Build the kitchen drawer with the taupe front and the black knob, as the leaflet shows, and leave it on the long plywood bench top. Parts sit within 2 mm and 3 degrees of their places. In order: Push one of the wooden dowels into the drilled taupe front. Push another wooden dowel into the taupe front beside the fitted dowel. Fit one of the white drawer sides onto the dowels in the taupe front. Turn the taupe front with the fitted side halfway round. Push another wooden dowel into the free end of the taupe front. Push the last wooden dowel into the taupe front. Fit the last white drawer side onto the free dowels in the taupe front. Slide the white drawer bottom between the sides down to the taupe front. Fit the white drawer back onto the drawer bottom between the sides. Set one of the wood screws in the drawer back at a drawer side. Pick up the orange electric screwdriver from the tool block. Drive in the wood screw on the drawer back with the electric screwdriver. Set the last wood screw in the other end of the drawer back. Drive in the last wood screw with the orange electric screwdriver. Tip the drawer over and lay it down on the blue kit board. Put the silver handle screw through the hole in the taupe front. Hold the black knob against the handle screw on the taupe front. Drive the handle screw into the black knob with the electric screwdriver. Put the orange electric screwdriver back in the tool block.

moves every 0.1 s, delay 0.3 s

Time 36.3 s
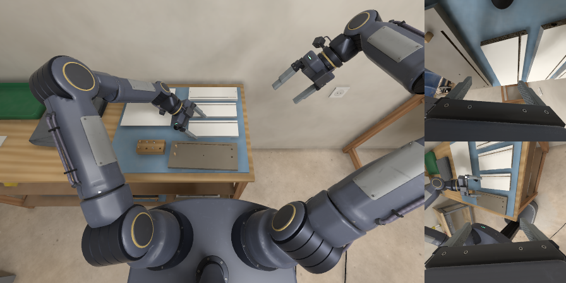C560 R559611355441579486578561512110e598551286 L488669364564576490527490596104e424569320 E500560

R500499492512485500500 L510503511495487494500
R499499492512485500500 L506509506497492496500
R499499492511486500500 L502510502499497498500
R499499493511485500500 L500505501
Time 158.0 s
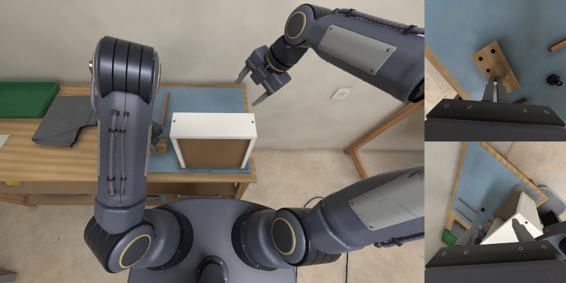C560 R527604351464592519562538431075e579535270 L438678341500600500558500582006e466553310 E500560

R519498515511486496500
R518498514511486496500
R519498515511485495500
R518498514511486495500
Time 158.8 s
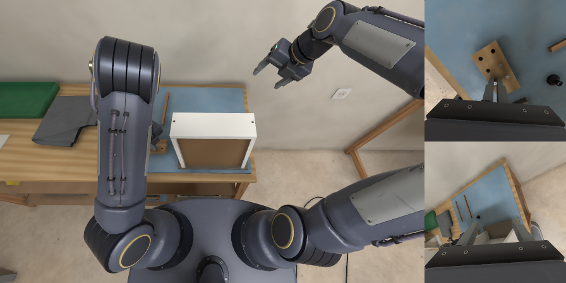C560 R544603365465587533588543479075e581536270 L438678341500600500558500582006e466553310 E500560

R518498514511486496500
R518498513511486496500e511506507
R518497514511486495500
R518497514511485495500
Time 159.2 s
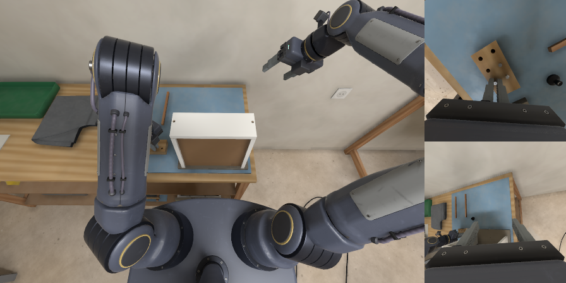C560 R552602372462584539592539505075e583538272 L438678341500600500558500582006e466553310 E500560

R517497514511485496500
R518498514512485496500
R518498514511486496500
R518497514511486495500
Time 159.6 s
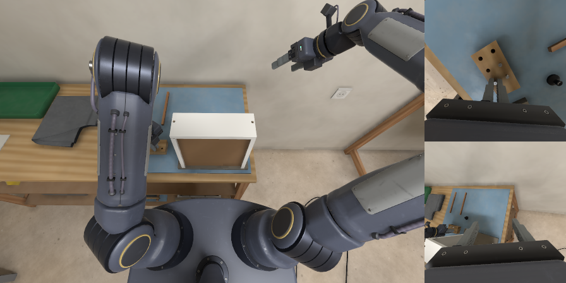C560 R560601378459580544590530530075e588540275 L438678341500600500558500582006e466553310 E500560

R517497513511486495500
R517498513511486496500
R518498514512486496500
R516497512511486496500
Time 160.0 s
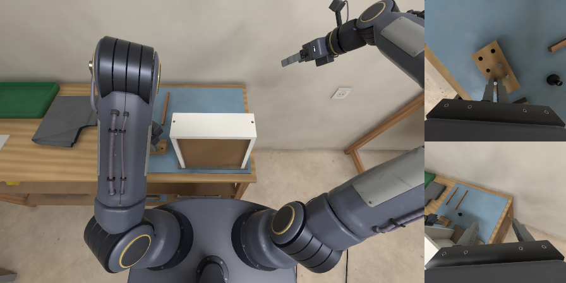C560 R568601385453575547583518554075e592544280 L438678341500600500558500582006e466553310 E500560

R509498507506492497500
R503499502502498499500
hold
R499499498
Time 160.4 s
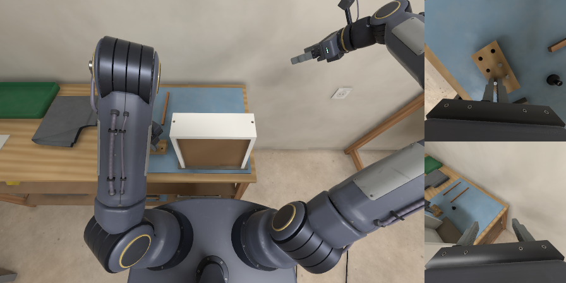C560 R575600391447570548570503572075e598550285 L438678341500600500558500582006e465553310 E500560

hold
hold
hold
hold
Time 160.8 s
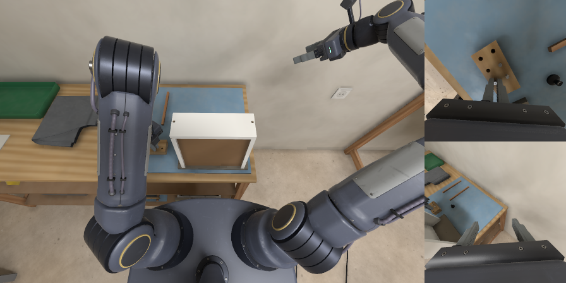C560 R576600392447570549568501573075e598551285 L438678341500600500558500582006e466553310 E500560

R498499499
hold
R498498499
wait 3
L499481499
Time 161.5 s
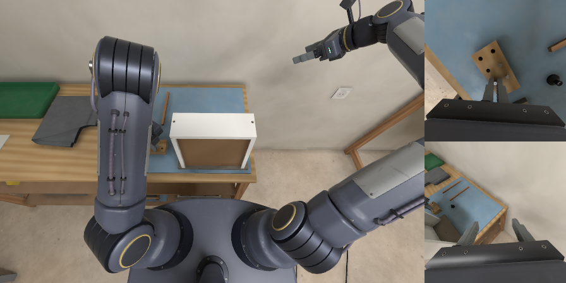C560 R576600392447570549568501573075e598551285 L438678341500600500558500582006e466553310 E500560

L499462499
L500454499e512480470
L500456499e511483472
R499500499 L499455499e508484471
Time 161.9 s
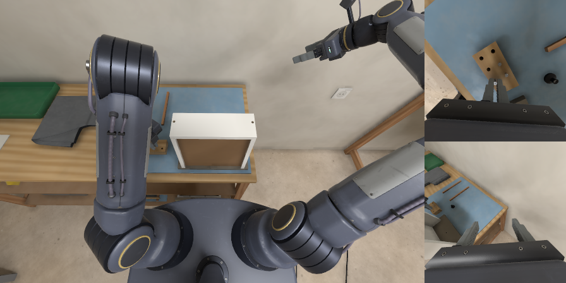C560 R576600392447570549568501573075e598551285 L437673341500600501558499582006e466551308 E500560

L499455499
L499456499
L499454499
L499455499
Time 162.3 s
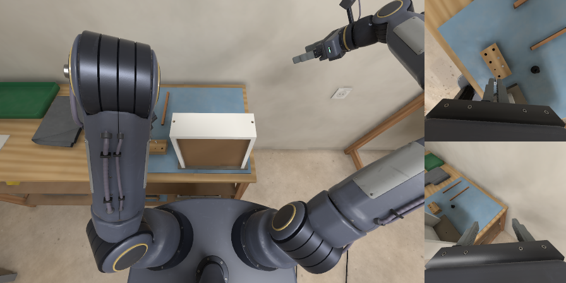C560 R576600392447570549568501573075e598551285 L437653341500600501558499582006e470542295 E500560

L499456499
L499455499e501494480
L500454499
L502457499
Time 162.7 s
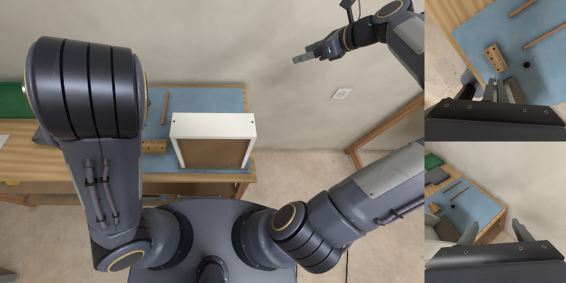C560 R576600392447570549568501573075e598551286 L437634341500600501558499582006e470536283 E500560

L504459499
L510466498
L516471498
L524476497
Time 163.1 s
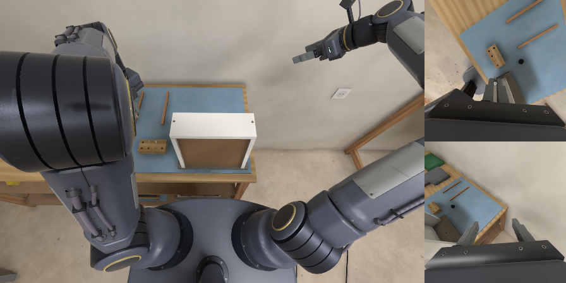C560 R576600392447570549568501573075e598551286 L438615341500600501558499582006e469534274 E500560

L530482496
L538488495e519504490
L542494495
L548498495
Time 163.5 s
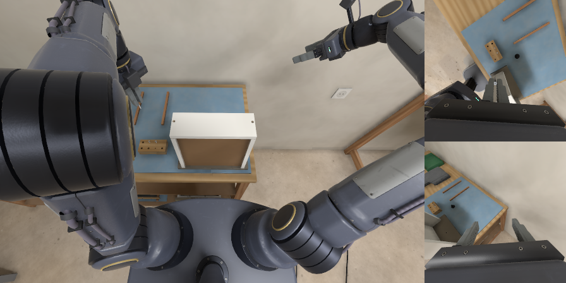C560 R576600392447570549568501573075e598551286 L447603341500600501558500582006e471533268 E500560

L551501495
L552502494
L551502494
L553502494e524511494
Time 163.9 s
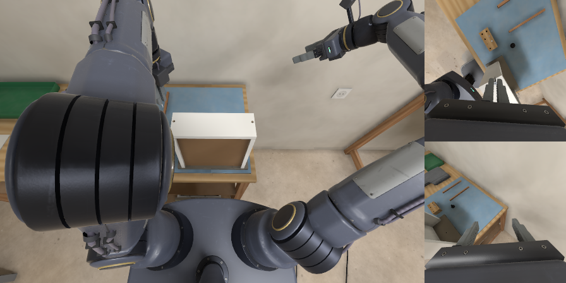C560 R576600392447570549568501573075e598551286 L466601339500600500558500582006e480535263 E500560

L553502494e524512495
L553502494e522512496
L552501494e521513498
L551501494e520513499
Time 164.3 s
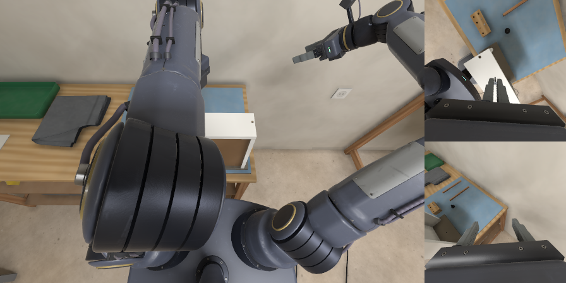C560 R576600392447570549568501573075e598551286 L489602337500600500558500582006e489539259 E500560

L552502494e520514501
L552502494e519515503
L549502495e518515505
L538507496e515513505
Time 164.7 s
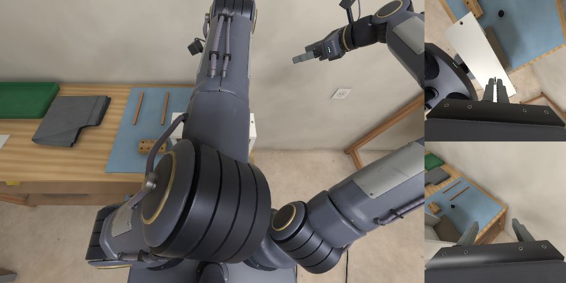C560 R576600392447570549568501573075e598551286 L512603335499600500558500582006e498544257 E500560

L524511497e511510503
L510507498
L502502498
hold
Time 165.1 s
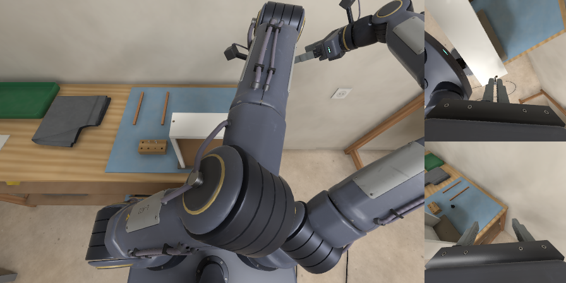C560 R576600392447570549568501573075e598551286 L530606334499600500558500582006e506550259 E500560

hold
hold
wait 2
L498499499
hold
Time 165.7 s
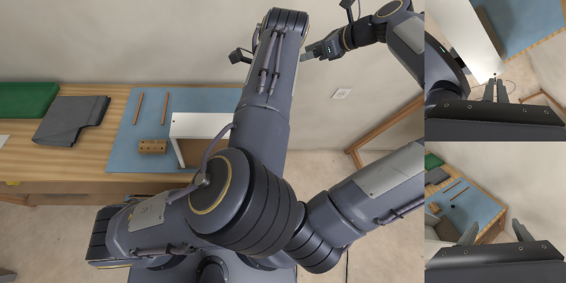C560 R576600392447570549568501573075e598551286 L532607333500600500558500582006e507552259 E500560

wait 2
L498503499
L498506499
L498507499501500500500
L498506499
L498504499
hold
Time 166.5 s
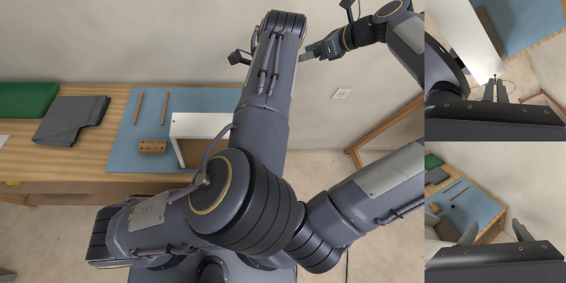C560 R576600392447570549568501573075e598551286 L532608334500600500558500582006e507552259 E500560

L499501499
L499502499
L499503498
L499503498
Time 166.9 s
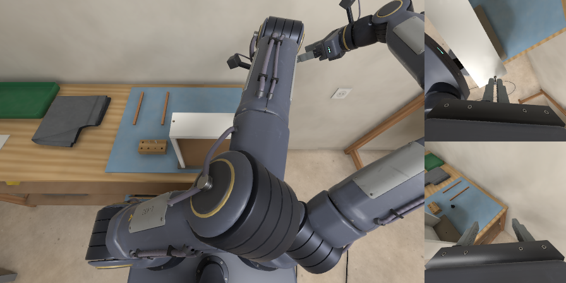C560 R576600392447570549568501573075e598551286 L532610334500600501558499582006e508552258 E500560

L499504499
L499505499
L498506499
L498507499
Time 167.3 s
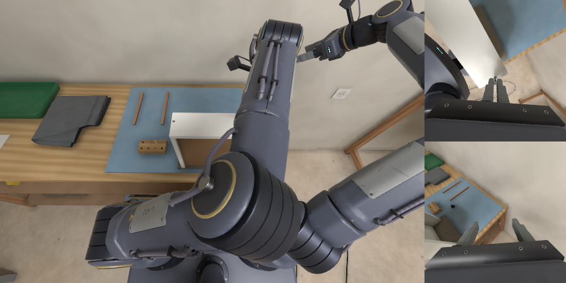C560 R576600392447570549568501573075e598551286 L532612333500600501558499582006e508552258 E500560

hold
L499501499
hold
hold
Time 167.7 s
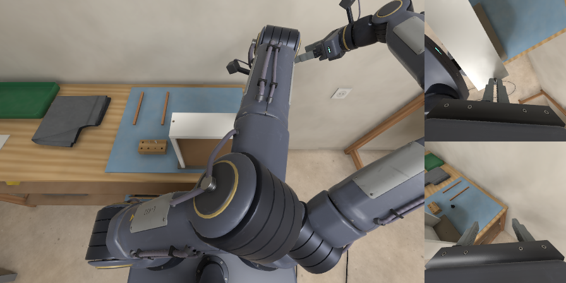C560 R576600392447570549568501573075e598551286 L531615333500600501558499582006e508553258 E500560

L499499499500500500512
hold
hold
hold
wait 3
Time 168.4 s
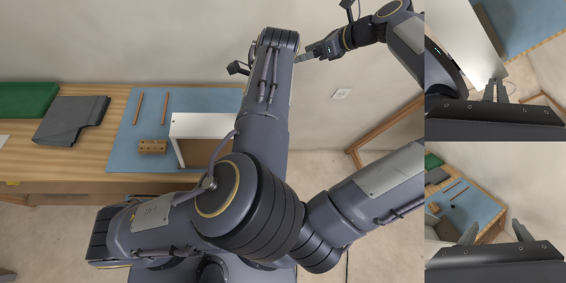C560 R576600392447570549568501573075e598551286 L532615334500600501558499582007e509553258 E500560

hold
L499494499
L499483499
L496474499
L490470500e493494502
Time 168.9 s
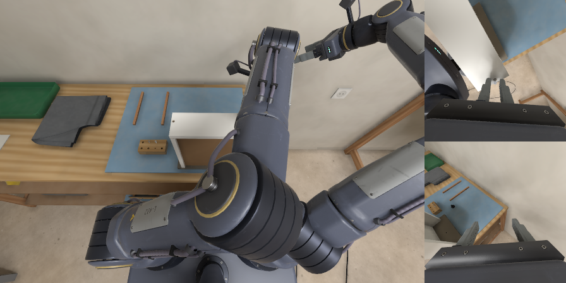C560 R576600392447570549568501573075e598551286 L532615334500600501558499582018e509553258 E500560

L478475502
L462487504
L451497506
L448499507
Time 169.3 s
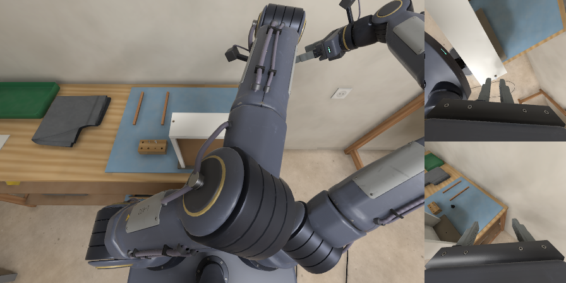C560 R576600392447570549568501573075e598551286 L529604334500600501558499582018e506550258 E500560

L448499507e485489503
L449500506e486491505
L448500507e484490507
L446499507e481490510
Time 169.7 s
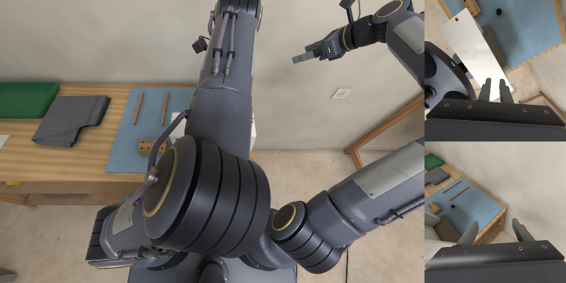C560 R576600392447570549568501573075e598551286 L509602337500600501558499582018e499544258 E500560

L448499507e481491511
L448499507e481492512
L448499507e481492514
L449500507500500500500e481493515
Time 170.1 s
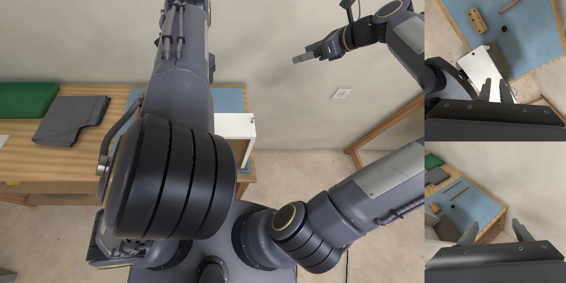C560 R576600392447570549568501573075e598551286 L487602340500600501558499582018e491540261 E500560

L448500506
L448499506
L448499507
L448500507
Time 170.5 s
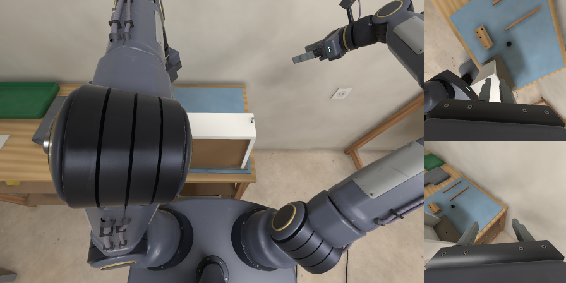C560 R576600392447570549568501573075e598551286 L465603344501600501558499582018e482536266 E500560

L447500507499500501500e480500522
L449499507e480502523
L460499505e483502518
L480500501e492501508
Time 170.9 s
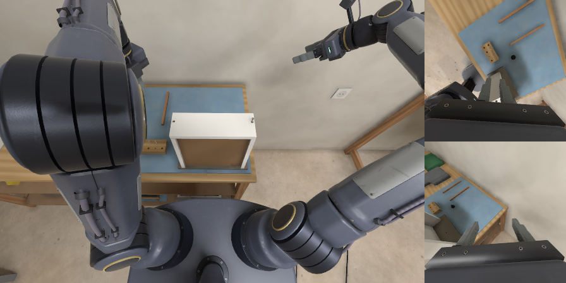C560 R576600392447570549568501573075e598551286 L443603347501600500558499582018e472534273 E500560

hold
hold
hold
hold
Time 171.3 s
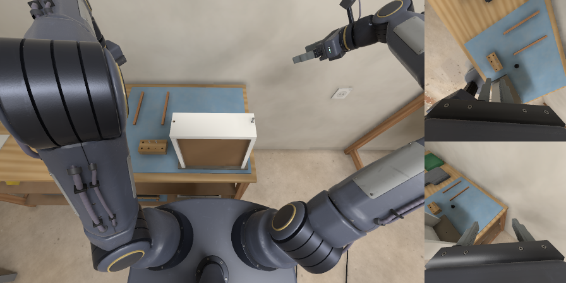C560 R576600392447570549568501573075e598551285 L429603349500600500558500582018e466534280 E500560

hold
L500500499
hold
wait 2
B500502500
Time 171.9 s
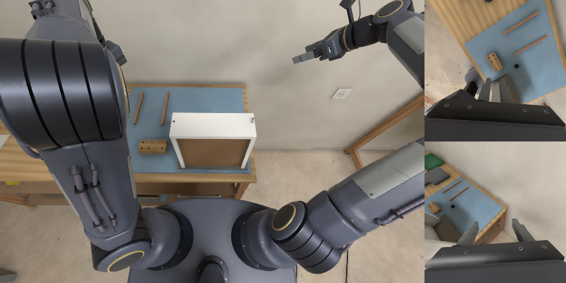C560 R576600392447570549568501573075e598551285 L430603349500600500558500582018e466535280 E500560

B499506500
B498513500
B498520500
B497528500
B496533500
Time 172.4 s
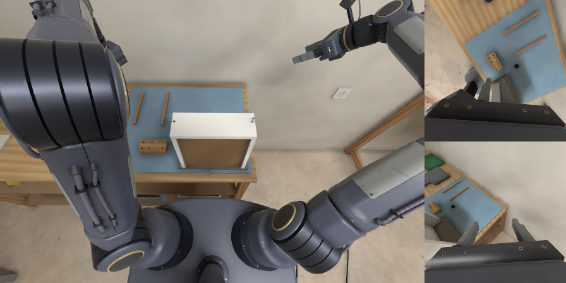C560 R576600392447569549568501573075e598551285 L430603349500600500558501582018e465535280 E500560

B495539500
B495545500
B494551500
B493556500
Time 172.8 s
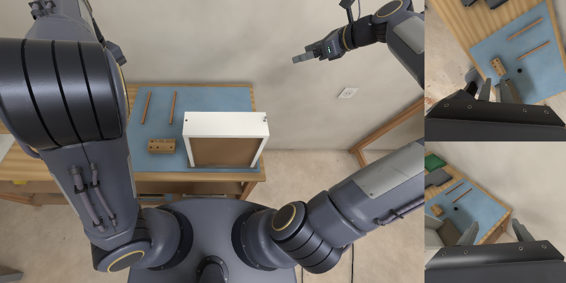C560 R576600392447570549568501573075e598551285 L429603349500600500558500582018e465535280 E500560

B493560500
B493563500
B492567500
B491571499
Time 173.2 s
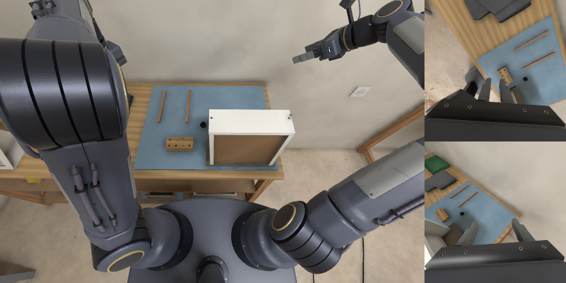C560 R576600392447570549568501573075e597551285 L429603349500600500558501582018e465535280 E500560

B491570500
L501499499 B491572500
B491574500
B492573500
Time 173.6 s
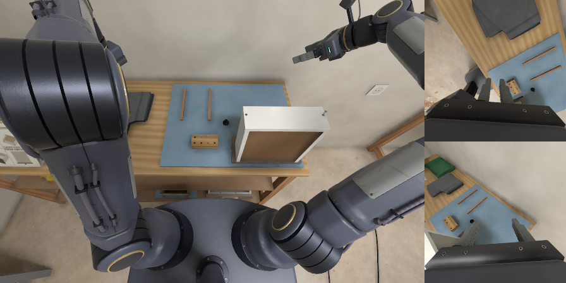C560 R576600392447570549568501573075e598551285 L430603349500600500558500582018e466535280 E500560

B492571500
B492570500
B491568500
B492565500
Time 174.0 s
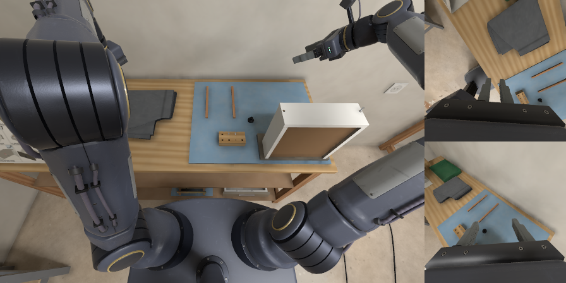C560 R576600392447570549568501573075e599551286 L430603349500600500558500582018e466535280 E500560

B493561500
B493558499
B494552500
B494548500
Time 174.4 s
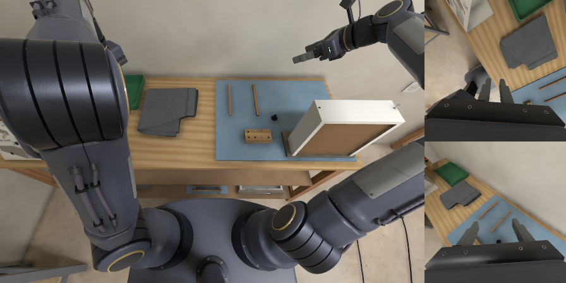C560 R576600392447570549568501573075e599551286 L430603349500600500558500582018e466535280 E500560

B495541500
B496536500
B497530500
B497523500
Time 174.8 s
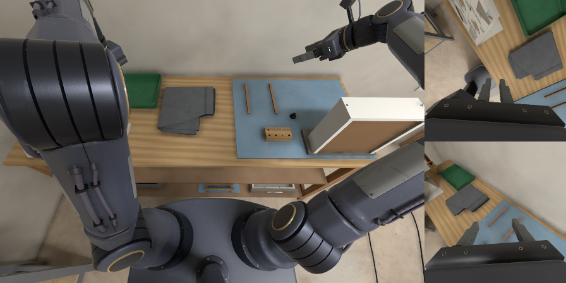C560 R576600392447570549568501573075e599551286 L430603349500600500558500582018e466535280 E500560

B498516500
B499509500
B500505502
B502507509
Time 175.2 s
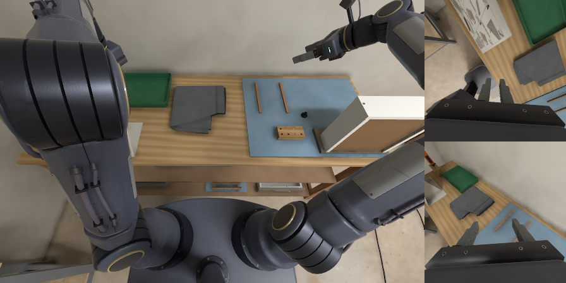C560 R576600392447570549568501573075e599551285 L430603349500600500558500582018e466535280 E500560

B506515521
B510526533
B513536545
B516543555
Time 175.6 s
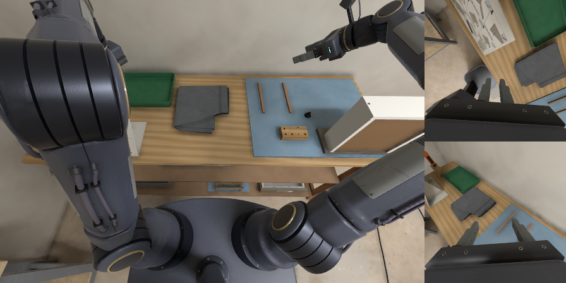C560 R576600392447569549568501573075e597551286 L430602349500600500558501582018e465535280 E500560

B517549563
B519555571
B519558575
B520559576
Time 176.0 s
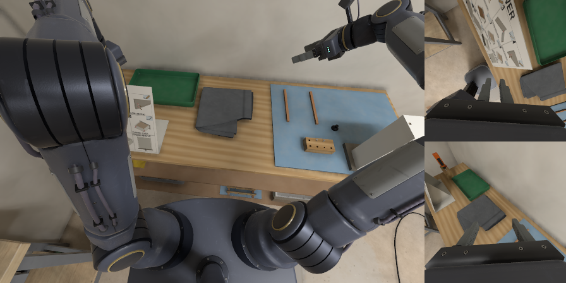C560 R575600392447570549568501573075e598551286 L429603349500600500558501582018e465535280 E500560

B520560576
B519558574
B518554570
B517549564
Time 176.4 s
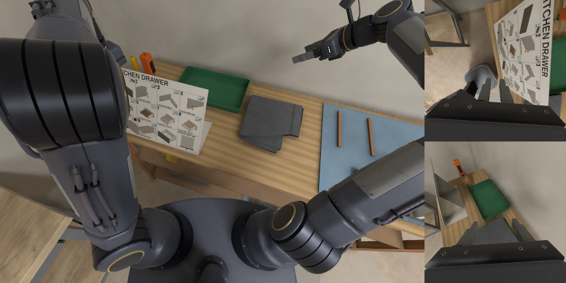C560 R576600392447570549568501573075e598551285 L430603349500600500558500582018e466534279 E500560

B516545558
B513537548
B510527535
B507518524
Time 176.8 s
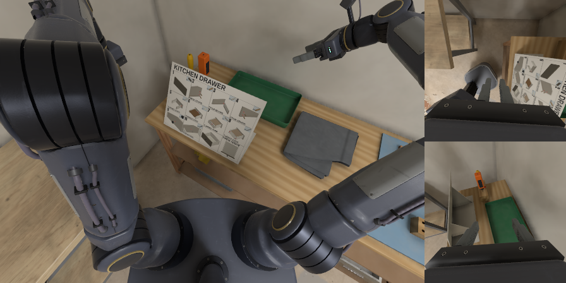C560 R576600392447570549568501573075e598551285 L430603349500600500558500582018e466534279 E500560

B503508511
hold
hold
hold
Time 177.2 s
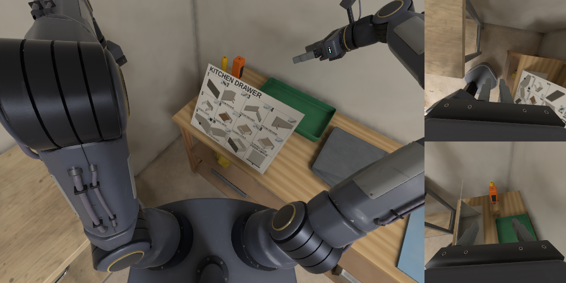C560 R576599392448570549568501573075e599551285 L430603349500600500558500582018e467534279 E500560

hold
hold
hold
hold
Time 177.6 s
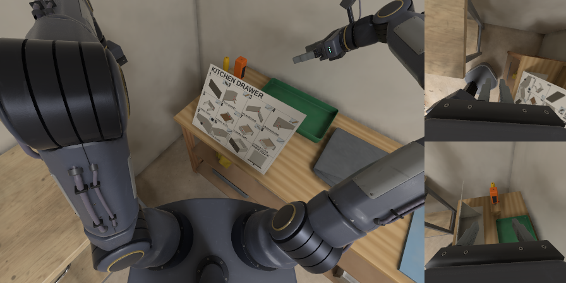C560 R576600392447570549568501573075e598551286 L430602349500600500558500582018e466535280 E500560

R487513510
R475526521500499500500
R469533526
R470531525
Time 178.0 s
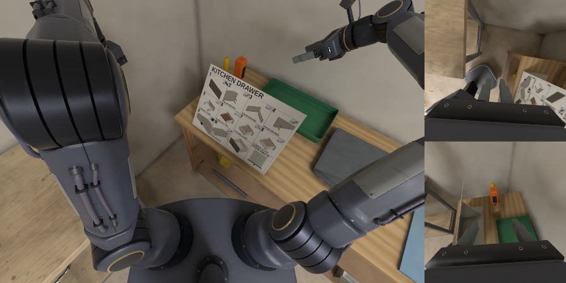C560 R576600392447570549569501573075e598551286 L430603349500600500558500582018e466535280 E500560

R470531524501499500500
R470531525
R472531525
R471531524
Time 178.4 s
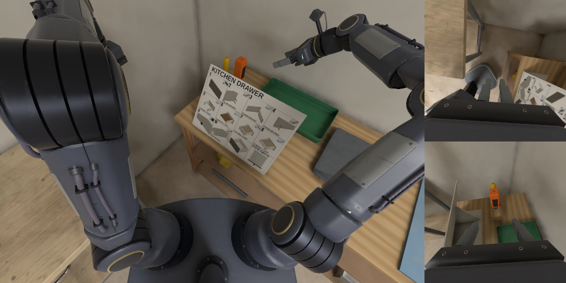C560 R563614403446570548567501574075e597557296 L430603349500600500558500582018e466535280 E500560

R471531524501499499500
R472529523
R482518514
R494505504
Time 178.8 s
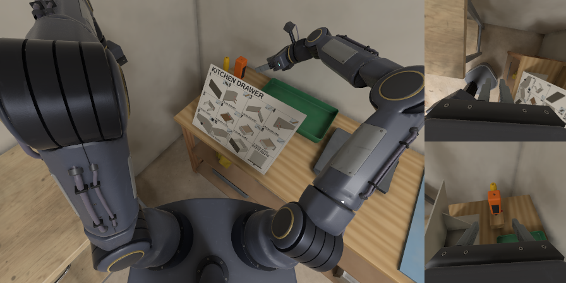C560 R551628414446569548567501575075e593566309 L430603349500600500558500582018e466535280 E500560

hold
hold
hold
hold
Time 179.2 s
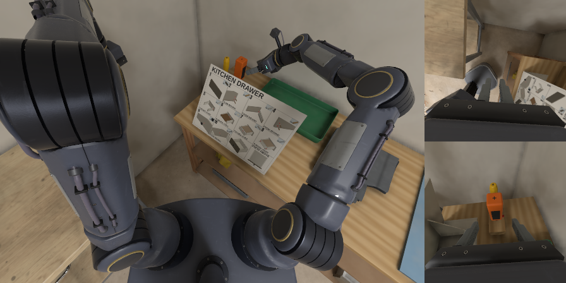C560 R545635420446570548566500575075e589573317 L430603349500600500558500582018e466534279 E500560

hold
hold
R500498499
hold
R500499499
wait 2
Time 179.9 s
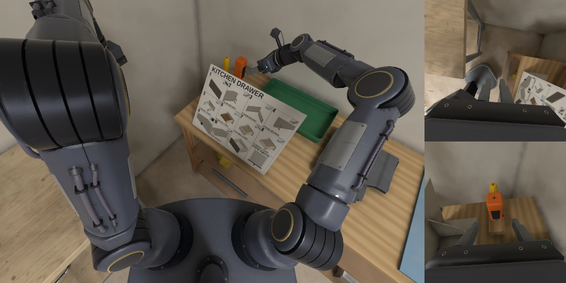C560 R545635420446570548566500575075e589572317 L430603349500600500558500582018e466535280 E500560

R492511506500500501500
R484522514
R479528518500500501500
R481523516501500501500
R483520513
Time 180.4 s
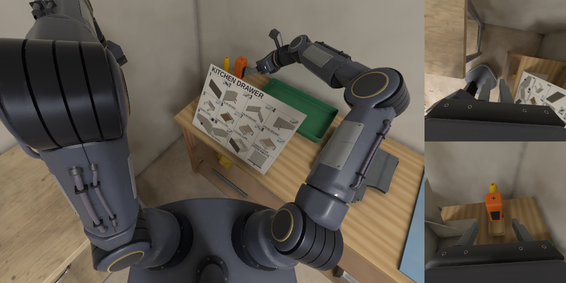C560 R543638422446569548566500575075e588574318 L430602349500600500558500582018e466534280 E500560

R486515511
R489513509
R491510506
R495505503
